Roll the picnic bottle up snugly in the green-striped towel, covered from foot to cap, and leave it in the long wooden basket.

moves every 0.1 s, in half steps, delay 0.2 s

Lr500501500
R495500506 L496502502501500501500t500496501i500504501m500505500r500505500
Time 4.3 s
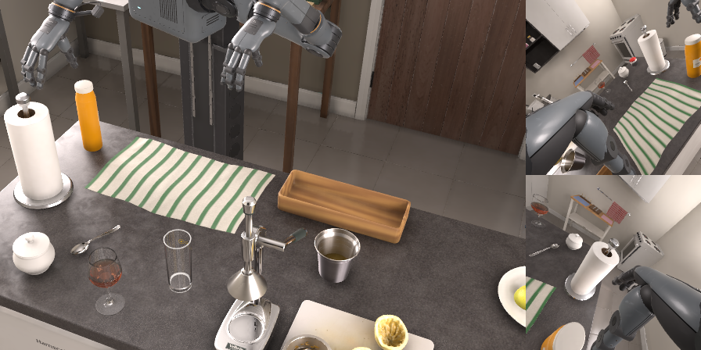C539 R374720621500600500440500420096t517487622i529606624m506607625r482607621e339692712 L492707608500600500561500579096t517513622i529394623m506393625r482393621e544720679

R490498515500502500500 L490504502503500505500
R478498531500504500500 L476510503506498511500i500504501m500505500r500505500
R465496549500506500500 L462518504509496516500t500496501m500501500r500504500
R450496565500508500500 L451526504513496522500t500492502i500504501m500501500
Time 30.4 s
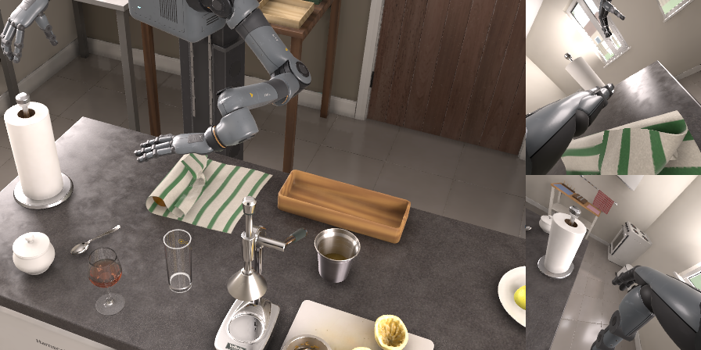C539 R354718648500600500431500427096t517487622i529606623m506607625r482607621e321694736 L448773598464593502593536504028t558397574i533357597m506347602r478356597e524750674

L495524506500498503500
L499512501t501500500m500501500
Lt499500500
hold
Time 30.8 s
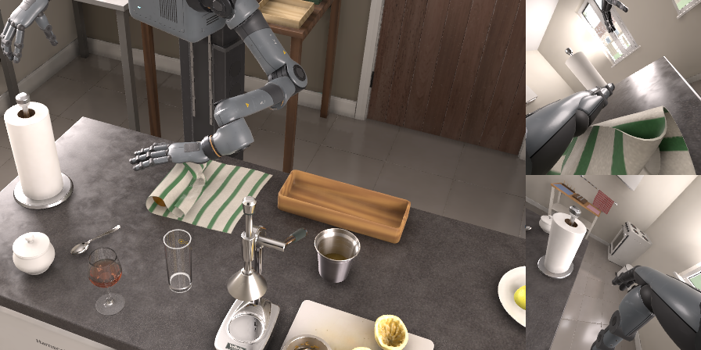C539 R354718648500600500431500427096t517487622i529606623m506607625r482607621e321694736 L444781601459591501591541510029t559397574i533357597m506347601r478356597e523755679

Lt499500500
Lt498499500
L501500501t497499500
L501504501t499499500
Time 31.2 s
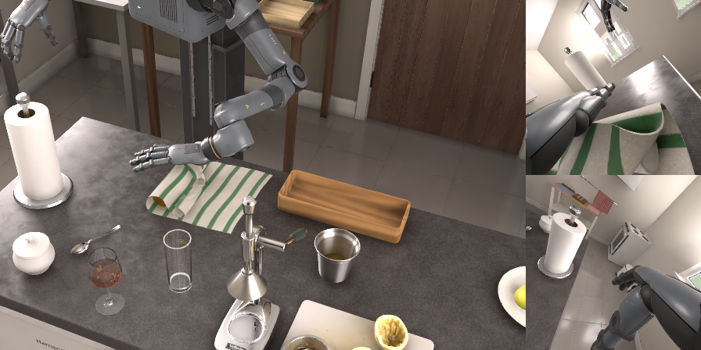C539 R354718648500600500431500427096t517487622i529606623m506607625r482607621e321694736 L444782600459591501591541510029t560398574i533357597m506348601r478356597e522755679

L500506500
L500506500t501500500
L504504498t499500500
L508504497t499500500
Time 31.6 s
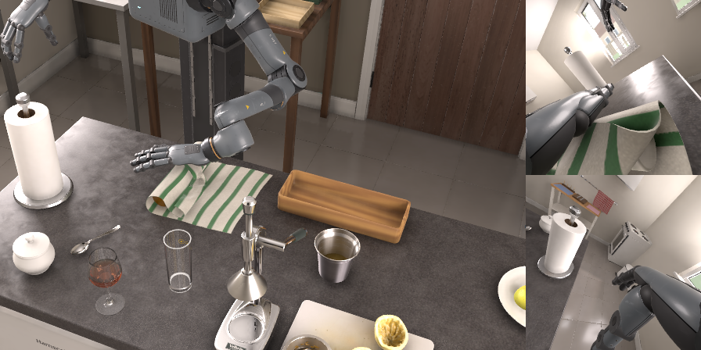C539 R354718648500600500431500427096t517487622i529606623m506607625r482607621e321694736 L445783601459591501591541510028t559397574i533357597m506348601r478356597e522755679

L515506495
L525506490
L535504485
L542504483
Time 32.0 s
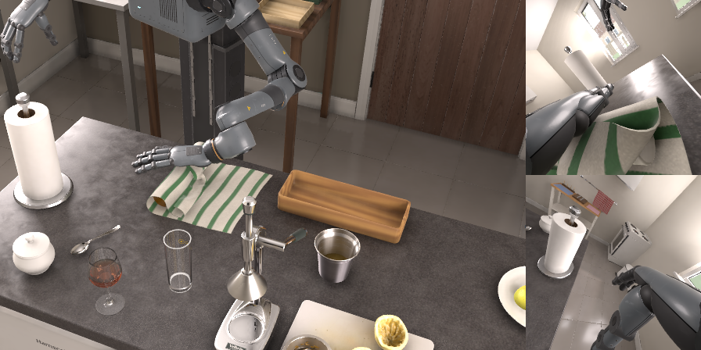C539 R354718648500600500431500427096t517487622i529606623m506607625r482607621e321694736 L446783600459591501591541510028t558397574i533357597m506348601r478356597e523755679

L544506480
L544506480
L544506480t499499500
L544506480
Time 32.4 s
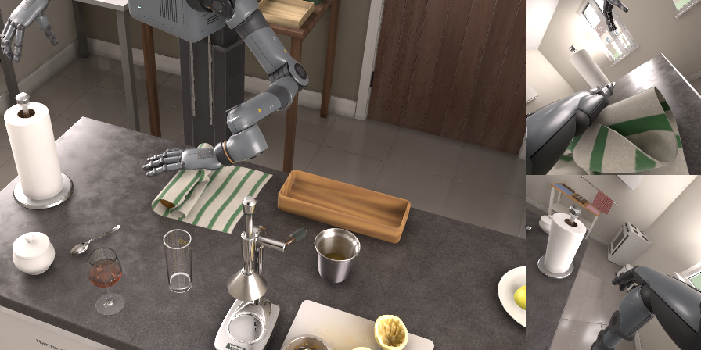C539 R354718648500600500431500427096t517487622i529606623m506607625r482607621e321694736 L454783596459591501591540510028t558397574i533357597m506348601r478356597e524753678

L546508479t499500501
L546506479500500503500t499500501
L544506480t500500501
L544506480
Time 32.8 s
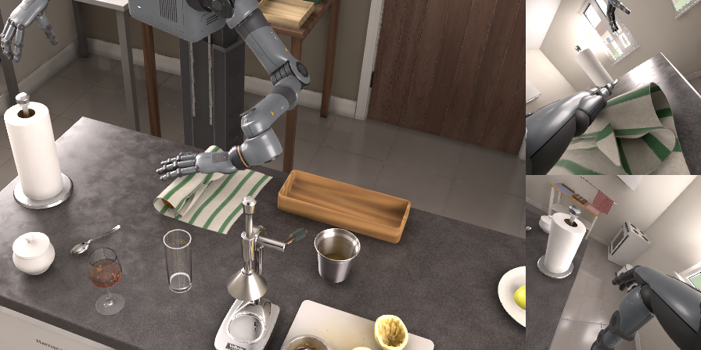C539 R354718648500600500431500427096t517487622i529606623m506607625r482607621e321694736 L464783593459591501591540510028t558396574i533357597m506348601r478356597e524752676

L546506482
L546508482r500500501
L547508480
L547508480t502501500
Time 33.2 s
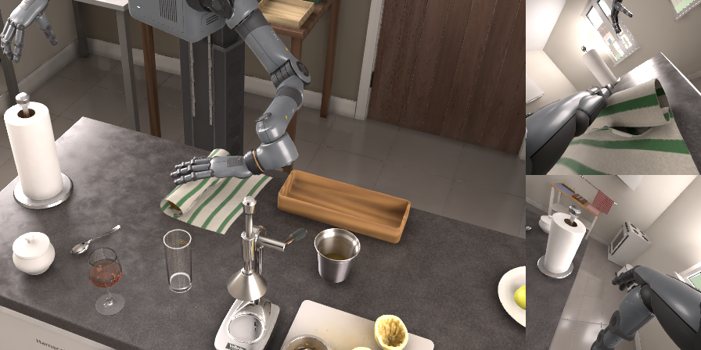C539 R354718648500600500431500427096t517487622i529606623m506607625r482607621e321694736 L473782589458591501590542510028t557396574i533357597m506348601r478355596e525750674

L543508482r501504505
L537506485t502501500r501505507
L531504490r501506508
L521504492r501507508
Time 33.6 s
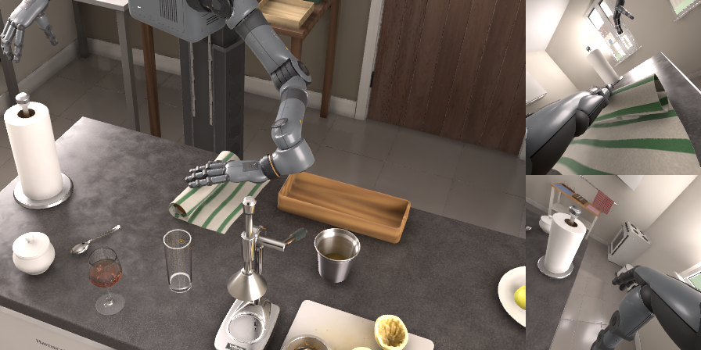C539 R354718648500600500431500427096t517487622i529606623m506607625r482607621e321694736 L482782584457590501590542510028t557397574i533357597m506348601r478352592e525747670

L511506497t502500500m500500501r501507508
Lt501500500
L501506501t500499500r501505506
Lr501506506
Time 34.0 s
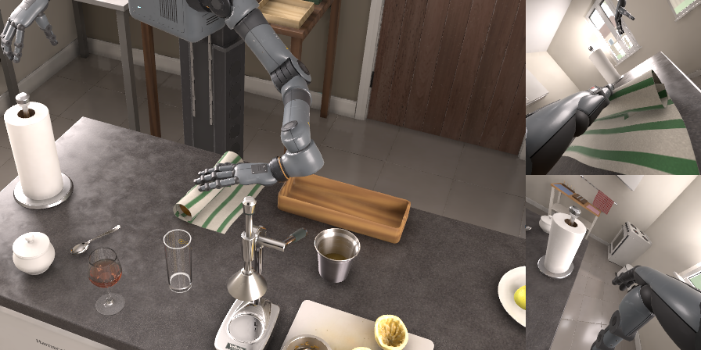C539 R354718648500600500431500427096t517487622i529606623m506607625r482607621e321694736 L487782582457590500590543510029t559397574i533357597m506347600r478354595e524746668

hold
L500498500501500499500r501506506
L500496500m500501502r501507507
L493492505503500497500m500501501
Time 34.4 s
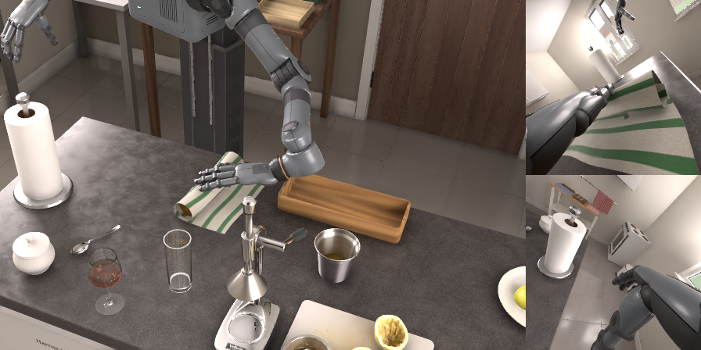C539 R354718648500600500431500427096t517487622i529606623m506607625r482607621e321694736 L487782582457590500590543510029t559397574i533357597m506346601r478355595e524746668

L485484511m500501500
L466482520501498496500t499500500m500500499
L444488533500496497500
L429496541500494500500r500498499
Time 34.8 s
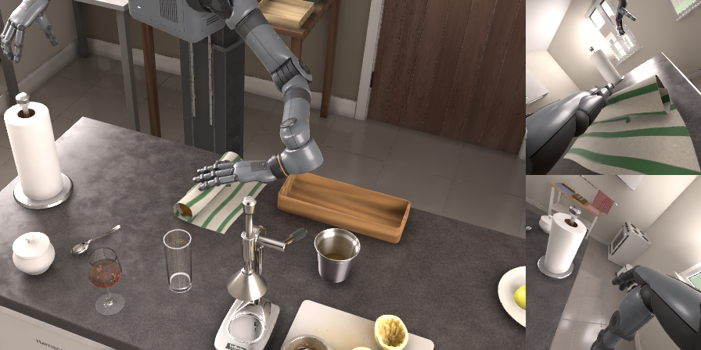C539 R354718648500600500431500427096t517487622i529606623m506607625r482607621e321694736 L486780583457591501590542511028t559397574i533357597m506348603r479359600e525746669

L425502543500494500500r500495496
L434508538500494500500r500495496
L455516527500496500500r500497497
L477520514
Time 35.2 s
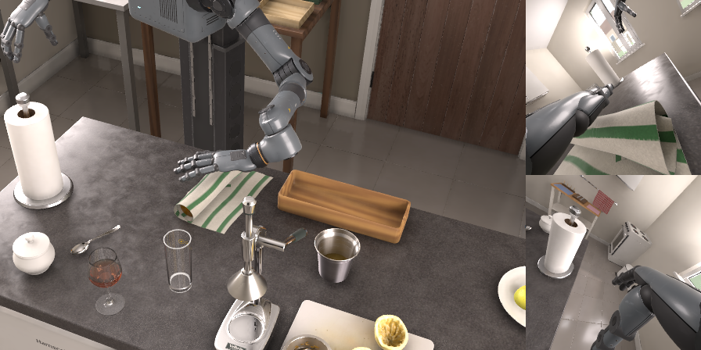C539 R354718648500600500431500427096t517487622i529606623m506607625r482607621e321694736 L472779591459591499590541515028t558397574i533357597m506348601r478359600e526751678

L492518506r500498498
L499512501r500498498
Lr500498497
hold
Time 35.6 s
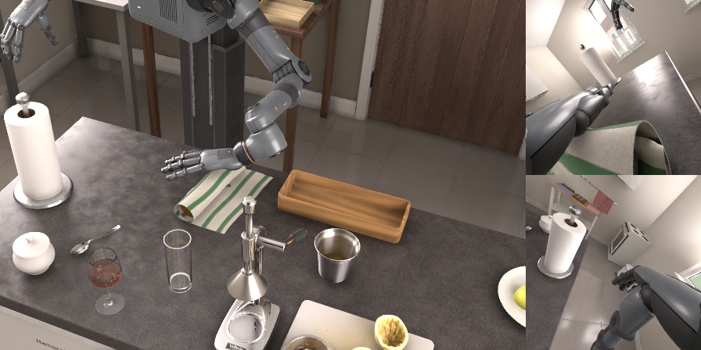C539 R354718648500600500431500427096t517487622i529606623m506607625r482607621e321694736 L465782595459591498590541516028t558397574i533357597m506348601r478356598e526753682

Lr500499498
L500500500r500499498
L500502500
L500504500
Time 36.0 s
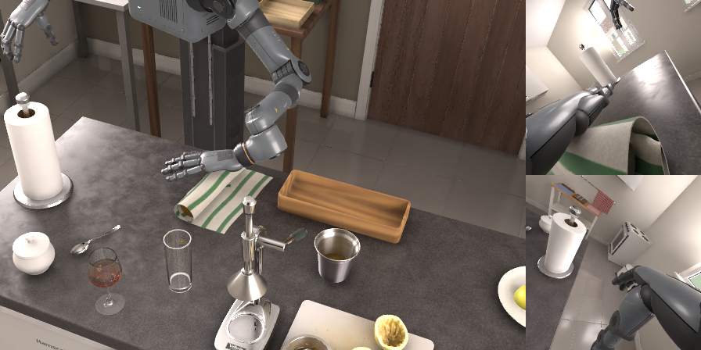C539 R354718648500600500431500427096t517487622i529606623m506607625r482607621e321694736 L465783595459591498590541516028t558397574i533357597m506348601r478357599e525753682

L500504500
L500504500
L503506500
L508506497
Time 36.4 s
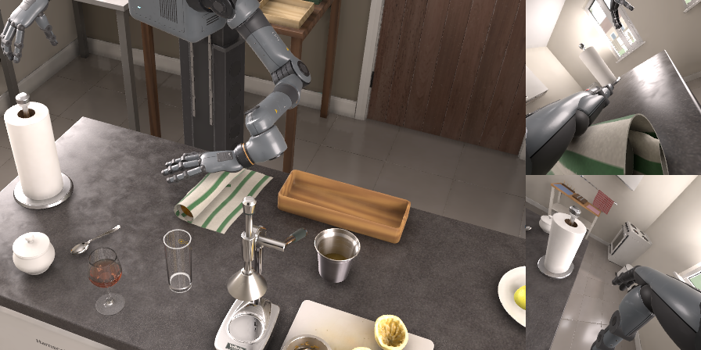C539 R354718648500600500431500427096t517487622i529606623m506607625r482607621e321694736 L465784594459591498590541516028t558397574i533357597m506348601r478358600e525754682

L517506493
L528506487
L536506481
L543506476501498501500
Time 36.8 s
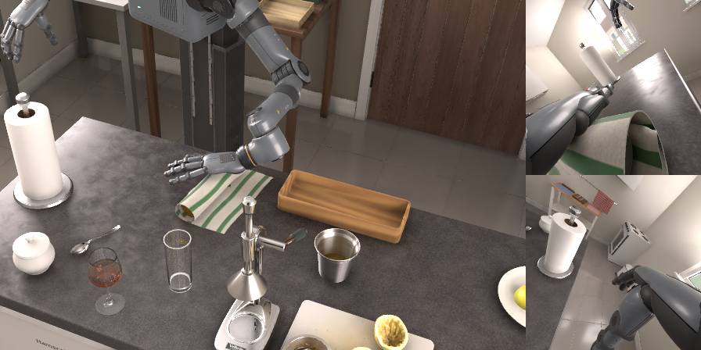C539 R354718648500600500431500427096t517487622i529606623m506607625r482607621e321694736 L467784594459591498590541516028t558397574i533357597m506348601r478358600e525753681

L544508475
L544508475
L545508476
L545510476500500503500
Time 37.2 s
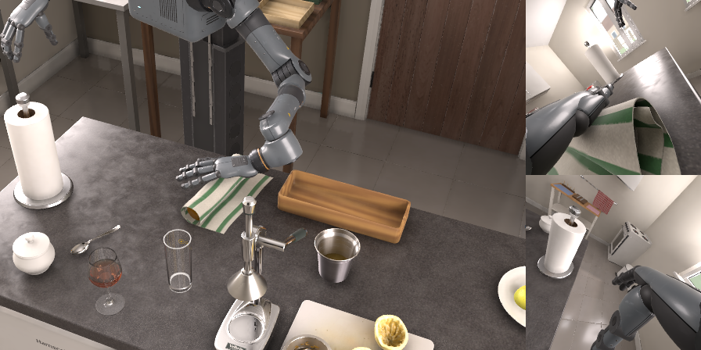C539 R354718648500600500431500427096t517487622i529606623m506607625r482607621e321694736 L476783589460591498590540517028t558397574i533357597m506348601r478358600e526751678

L545510476
L545510476
L545510476r500497496
L545510476
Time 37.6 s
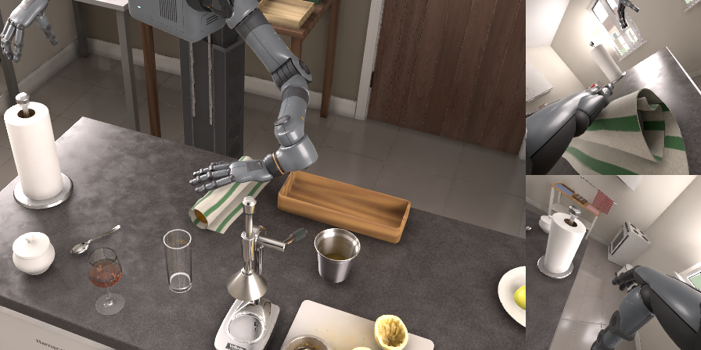C539 R354718648500600500431500427096t517487622i529606623m506607625r482607621e321694736 L485783584459591498590541517028t558397574i533357597m506348601r478357599e525749673

L545510476r500498496
L545508476500498500500r500499497
L545508476r500500498
L545508476r500501499
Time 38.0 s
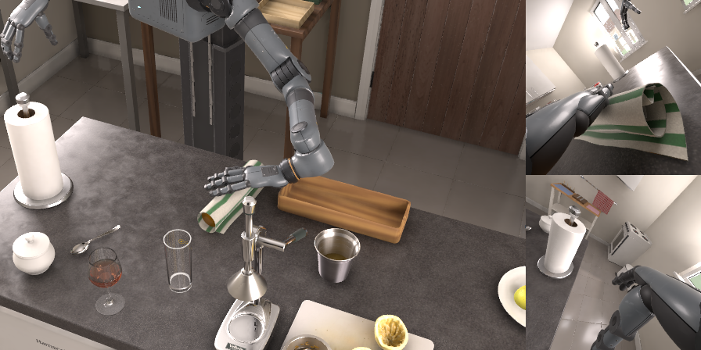C539 R354718648500600500431500427096t517487622i529606623m506607625r482607621e321694736 L494783579458591497589542516028t558397574i533357597m506348601r478353594e524745667

L544508478r500501498
L539506481r500500497
L532506485t499500500
L522506490r500501500
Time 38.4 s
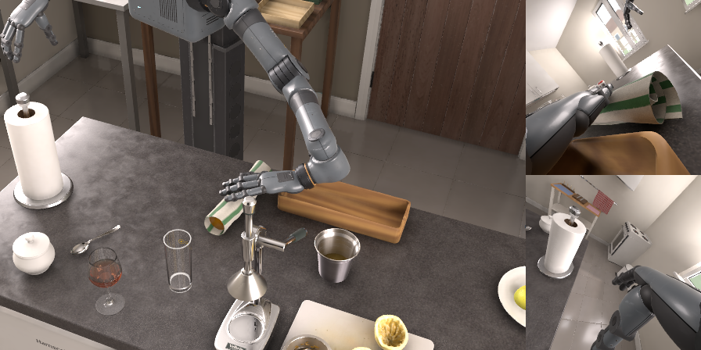C539 R354718648500600500431500427096t517487622i529606623m506607625r482607621e321694736 L503783574457590496589543517028t557397574i533357597m506347601r478352593e522740660

L512504495t498500500r500502503
Lr500502504
L504506498t497499500m500501502r500502504
Lr500503505
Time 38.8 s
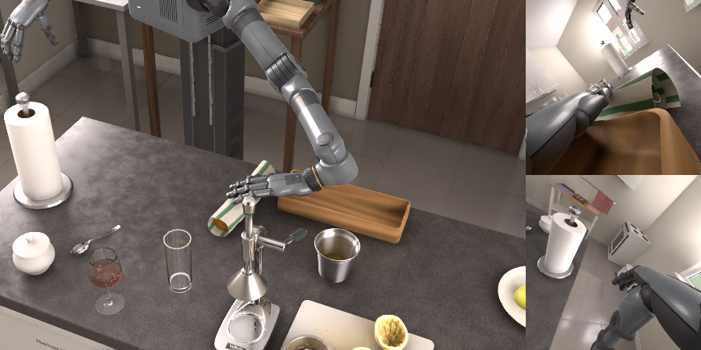C539 R354718648500600500431500427096t517487622i529606623m506607625r482607621e321694736 L507783572458590497589542517028t556396574i533357597m506346600r478354592e520736655

Lr500503505
L500506500501500499500r500504506
Lt498499501m500502502
L500500500500500500500r501505506
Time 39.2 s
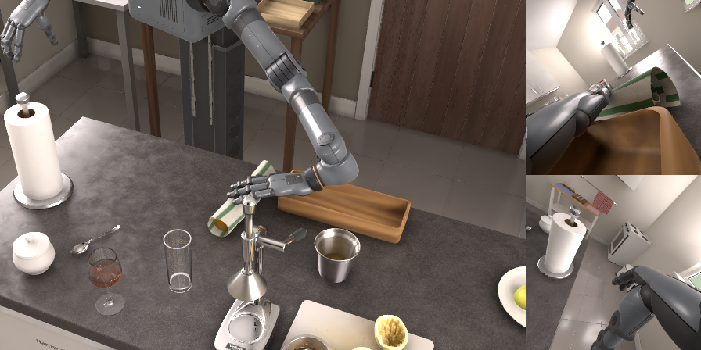C539 R354718648500600500431500427096t517487622i529606623m506607625r482607621e321694736 L507782572457590496589543517028t554396574i533357597m506346600r478354594e520735654

Lt499500500m500502502
L500502500503500497500
L500490500t502501500m500499500
L499474501t505501500r500504504
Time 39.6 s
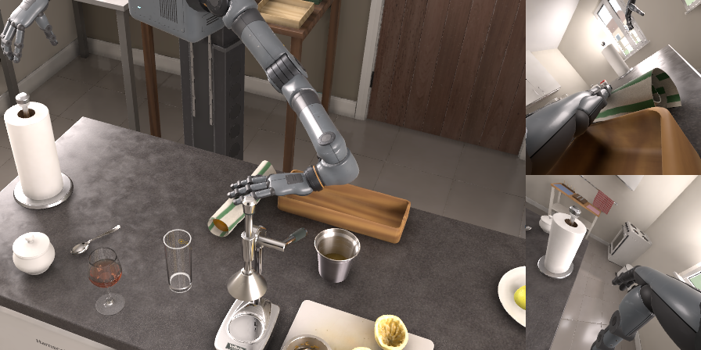C539 R354718648500600500431500427096t517487622i529606623m506607625r482607621e321694736 L507782572457590496588543517026t553395574i533357597m506348602r478355597e521736655

L499458501501502496500m500499499
L496448502500504494500r500499498
L492450503498510490500r500497497
L487460502498516485500r500497497
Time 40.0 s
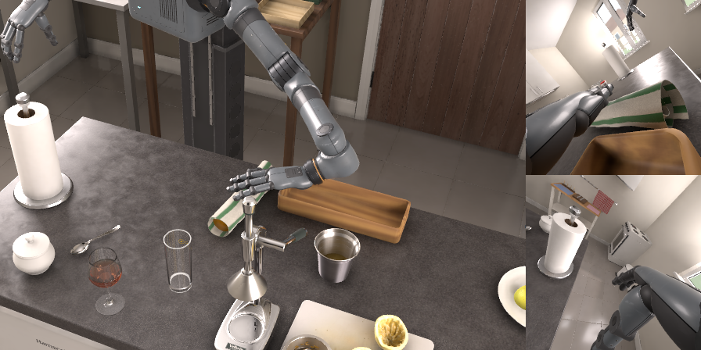C539 R354718648500600500431500427096t517487622i529606623m506607625r482607621e321694736 L507776572459591497590541516028t558397574i533357597m506347602r479359601e522735656

L483468501496520480500
L479474503496522478500
L479476503496524475500
L479478505496524475500
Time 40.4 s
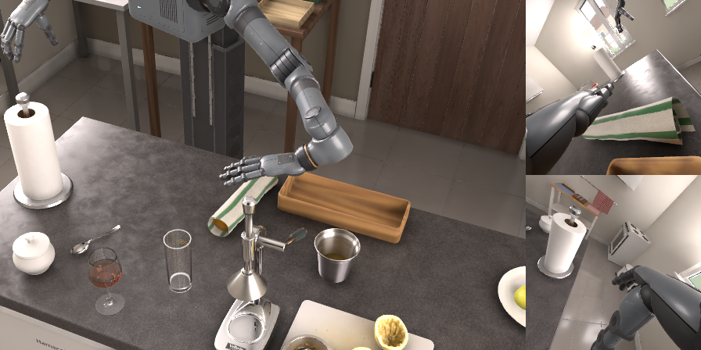C539 R354718648500600500431500427096t517487622i529606623m506607625r482607621e321694736 L504767572470595499595530504028t558397574i533357597m506347601r478356597e524732655

L479478505496524478500
L479480505496524478500
L480478504494522476500e504472487
L479476503496524475500e505462491
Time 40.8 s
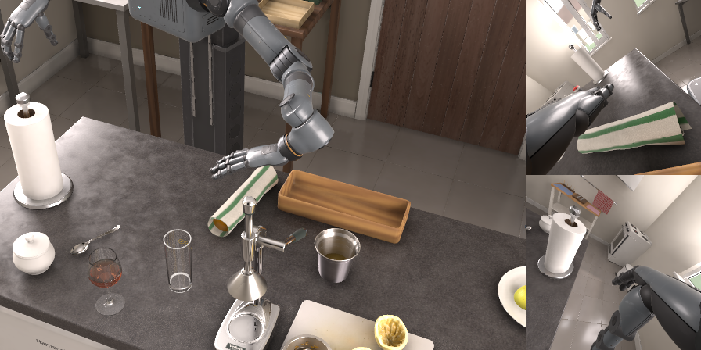C539 R354718648500600500431500427096t517487622i529606623m506607625r482607621e321694736 L500763573488599500598512486028t558397574i533357597m506347601r478356597e523728653

L479478505496522478500e506460490
L481480507496522478500e507460493
L485484505498518482500e502466491
L490490502498510490500
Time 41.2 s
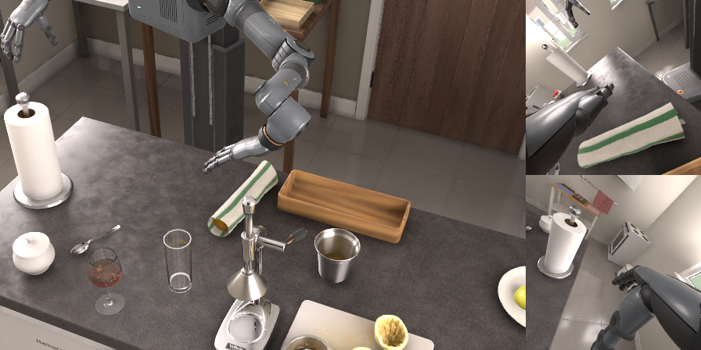C539 R354718648500600500431500427096t517487622i529606623m506607625r482607621e321694736 L497759574506600497595494469028t558397574i533357597m506347601r478356597e524721650

L494496500498506496500
hold
hold
hold
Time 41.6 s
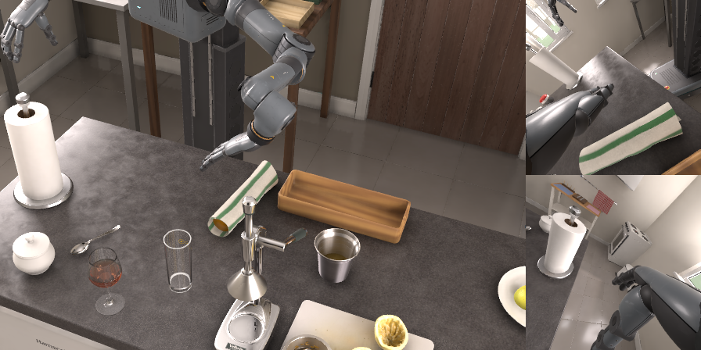C539 R354718648500600500431500427096t517487622i529606623m506607625r482607621e321694736 L495757574513599495591486461028t558397574i533357597m506347601r478356597e524717649

hold
Lt504503501i500502502m500501500
Lt518519512i499510511m500507507r500502503
Lt521548530i498520518m500520515r501512511
Lt499576544i497529522m500534520r503525519
Lt456591540i498522515m500533516r503524516
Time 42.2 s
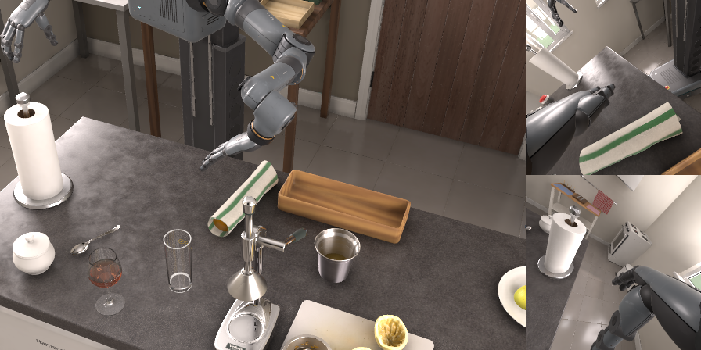C539 R354718648500600500431500427096t517487622i529606623m506607625r482607621e321694736 L495757574513599495591486462030t564401576i533360600m506349603r478356598e524717649

Lt444573522i498516509m500523509r502523512
Lt456540506i499510505m500514503r502516506
Lt480520496i499506502r501510504
Lt489509497
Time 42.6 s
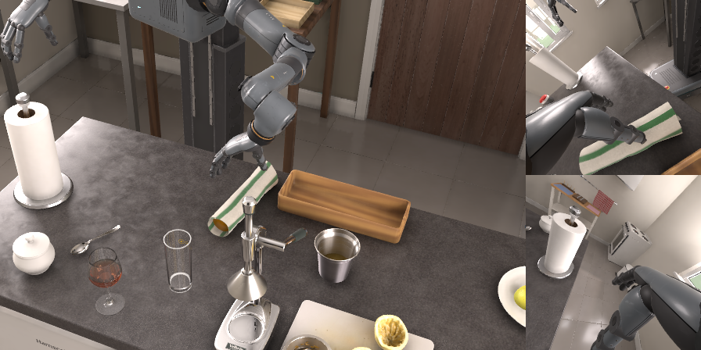C539 R354718648500600500431500427096t517487622i529606623m506607625r482607621e321694736 L495757574513599495591486462090t541493625i530388621m506386624r481383617e524717649

hold
hold
hold
hold
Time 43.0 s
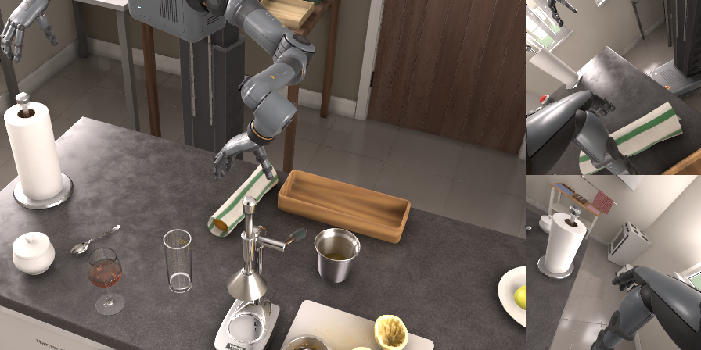C539 R354718648500600500431500427096t517487622i529606623m506607625r482607621e321694736 L495757574513599495591486462096t518512622i529398625m506393625r482393621e524717649

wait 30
L500500500t500488502i500504500m500506500r500505500
L500502500500502500500t500483502i499509500m500511500r501511500
L500506497500504500500i499510500m500512500r501511500
L500510497500506500500t500494500m500512500r501511500
L501512496500506500500t500499500i500496499m500501500r500505500
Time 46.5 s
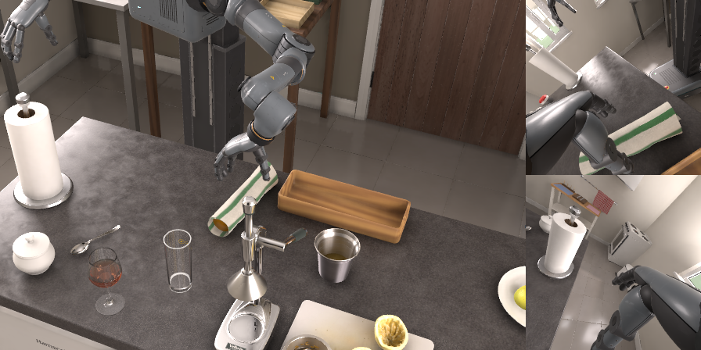C539 R354718648500600500431500427096t517487622i529606623m506607625r482607621e321694736 L495757574513599495591486461081t517501624i528406626m506401625r483401621e524717649

L501512496500506500500t500489500i500501500m500503500r500506500
L501510496500508500500t500498500i500500499m500502500r500501500
L500510497500508500500i500503500m500505500r500502500
L500514497499506499500i500499500m500500499r500501500
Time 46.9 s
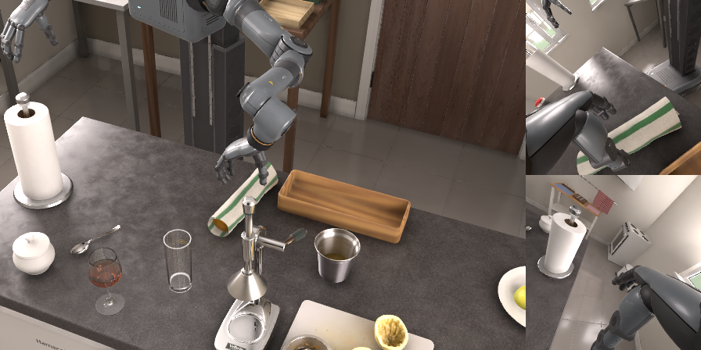C539 R354718648500600500431500427096t517487622i529606623m506607625r482607621e321694736 L495760573513599494589486456069t517492624i528408625m506407625r483409621e522718648

L500520497499504499500i500502500m500502500
L501530499500504500500m500501500
L501540499t500501500
L500546500
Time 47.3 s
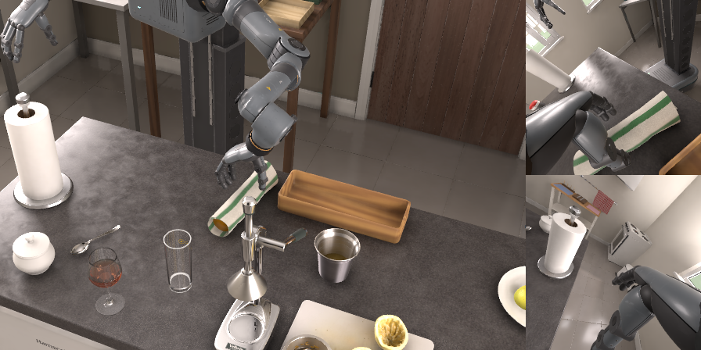C539 R354718648500600500431500427096t517487622i529606623m506607625r482607621e321694736 L495763572513599493587486453069t517495624i528410625m506410624r484410621e521719647

L500544500
L500536500
L500522500
L500510500
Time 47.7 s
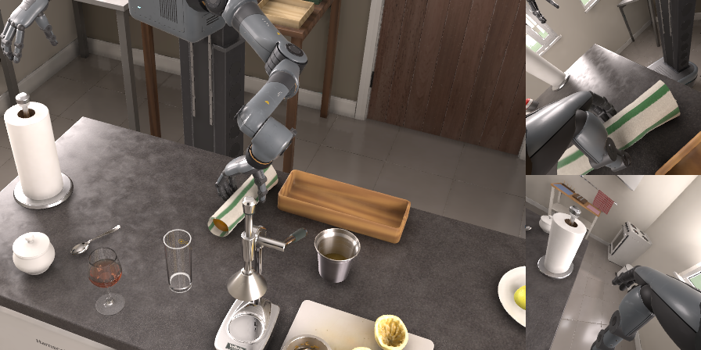C539 R354718648500600500431500427096t517487622i529606623m506607625r482607621e321694736 L495773572512599494587486452068t517495624i527411625m506411625r484410621e519722647

hold
hold
Lt500498500i500502500m500503500r500502500
Lt500492500i499508500m500508500r501508500
Lt500488500i499512500m500512500r501511500
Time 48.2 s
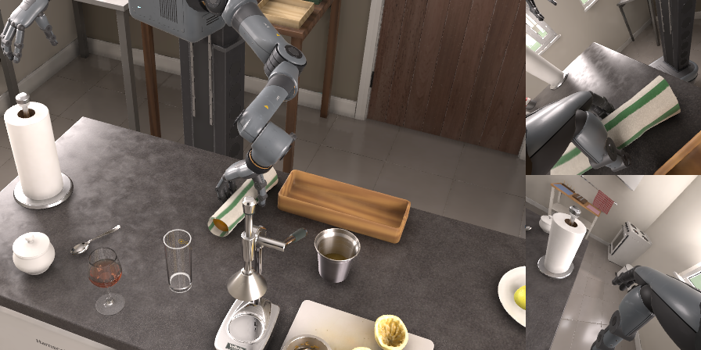C539 R354718648500600500431500427096t517487622i529606623m506607625r482607621e321694736 L495775572512599493587486452068t517495624i527411625m506411625r484411621e519723647

Lt500489500i499511500m500512500r501511500
Lt500490500i499512500m500512500r501512500
Lt500501500i499512500m500506500r501512500
Li500503499m500501499r500502499
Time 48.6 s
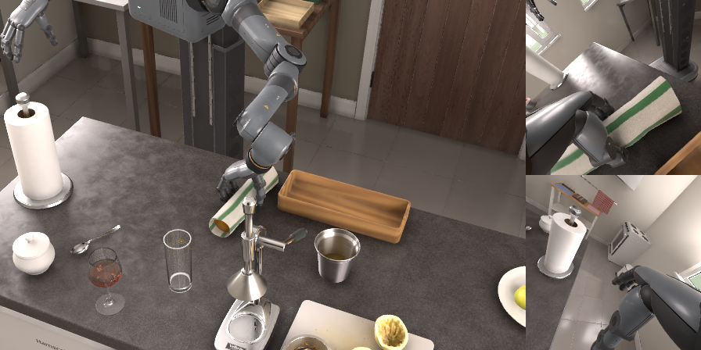C539 R354718648500600500431500427096t517487622i529606623m506607625r482607621e321694736 L495775572512599493587486452053t517489624i526421625m506420625r484420621e519723647

Lt500483498i500507498m500504498r500504499
Lt502467495i499513497m500507498r500505498
L499498501t503458490i498519495m500510497
Li498520495m500511497
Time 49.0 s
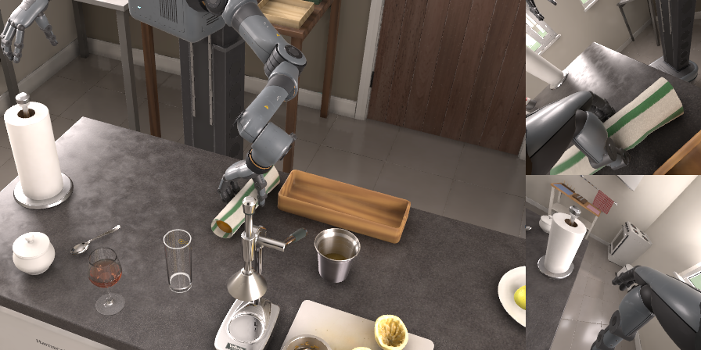C539 R354718648500600500431500427096t517487622i529606623m506607625r482607621e321694736 L495775572513599493587486452052t517492624i526424625m506424624r485424621e519723647

Lt502459490i498521495m500512497r500505499
hold
Lt503458490i498522495m500513497
Lm500514497
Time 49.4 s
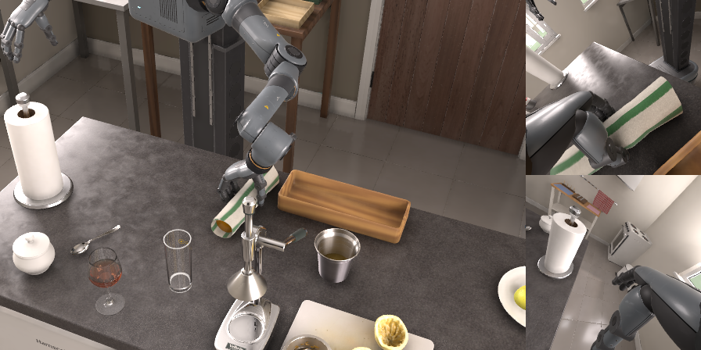C539 R354718648500600500431500427096t517487622i529606623m506607625r482607621e321694736 L495775572513599493587486452051t517491624i526424625m506423624r485423621e519724647

Li498523495
hold
L500496503
Lt503457489i498523494
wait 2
L499488501500498500500
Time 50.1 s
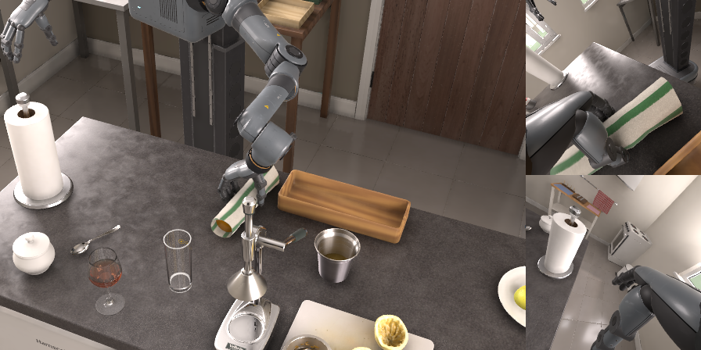C539 R354718648500600500431500427096t517487622i529606623m506607625r482607621e321694736 L495775572513599494587486452051t517491624i526424625m506423625r485423621e519723647

L499476501500496500500
L500458500499492501500
L501444501499488501500m500515496
L511436502499480501500
L521438503499474501500
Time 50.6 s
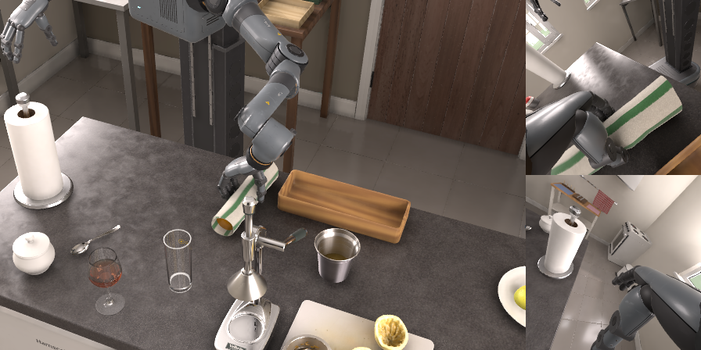C539 R354718647500600500431500427096t517487622i529606623m506607625r482607621e321694736 L495771572512599494588486455051t517491624i526424625m506423625r485423621e520722647

L536450502497470503500
L547464502499468504500
L551470500499464504500
L554472500497462503500e531486528
